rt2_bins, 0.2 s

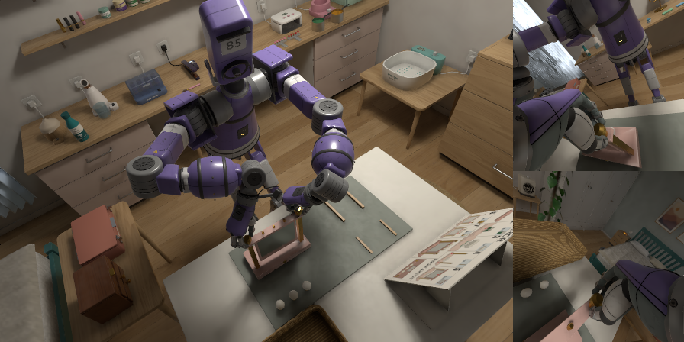R 473 -252 246, 0 0 -100, 36 -93 0, 20, tips 15 29 124, 24 64 125, 6 64 125, -10 43 55. L 489 -62 247, 0 0 -100, 89 46 0, 20, tips 15 -28 124, 24 -62 125, 6 -65 125, -10 -43 56. Base. Camera 935 -371 1087, -60 26 -75, 55 82 -15

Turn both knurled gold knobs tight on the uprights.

0 128 128 128 129 129 132 196 128 125 129 128 131 128 128 130 128 128 128 128 128 128 128 128 128 131 197 128 132 129 128 125 128 128 125 129 128 128 128 128 128 128
